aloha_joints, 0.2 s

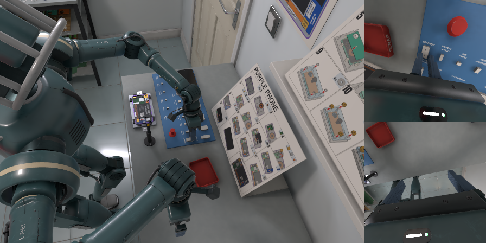R joints -13 124 21 119 -58 78 -144, 358 -319 282, 0 0 -100, 0 -100 0, 110. L joints 73 24 -92 78 -94 64 53, 514 40 22, 2 -30 -95, 1 95 -30, 15. Torso joints 393. Base. Camera 302 -531 1004, 16 55 -82, 97 -22 4
[1.280, 0.411, -1.600, 1.364, -1.640, 1.116, 0.917, 0.14, -0.230, 2.171, 0.366, 2.078, -1.014, 1.367, -2.511, 1.00, 0.393, 0.000, 0.000, 0.000]

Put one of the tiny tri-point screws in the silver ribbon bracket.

[1.278, 0.417, -1.601, 1.368, -1.640, 1.114, 0.913, 0.14, -0.230, 2.172, 0.367, 2.078, -1.013, 1.367, -2.511, 1.00, 0.392, 0.000, 0.000, 0.000]
